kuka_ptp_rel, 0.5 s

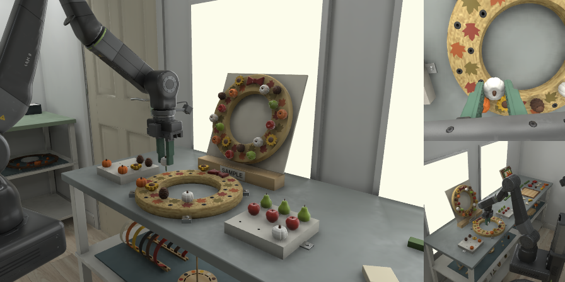R joints 18 33 95 -1 52 -4, 465 -205 104, 0 -1 -100, -24 -97 1, 29. Torso joints 443. Base. Camera -280 -783 384, 85 48 -23, 49 -87 0

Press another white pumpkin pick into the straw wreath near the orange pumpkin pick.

PTP_REL {A1 -8.19, A2 1.96, A3 1.14, A4 -0.01, A5 -3.09, A6 8.20}
GRIP(18.9)
